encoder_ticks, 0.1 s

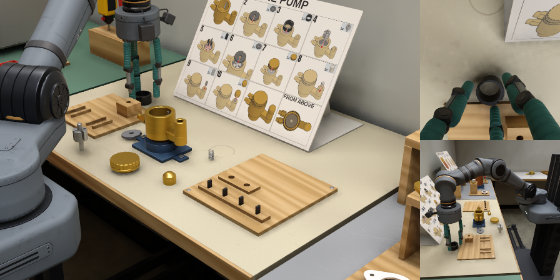R joints -39 9 52 55 -25 86 145, 596 346 29, 1 0 -100, 65 -76 0, 53. Torso joints 631. Camera -300 -847 633, 61 65 -44, 73 -69 -1
1601,2145,2636,2676,1761,3030,3699,53,631

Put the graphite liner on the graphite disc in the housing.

1600,2145,2636,2677,1761,3030,3700,38,631
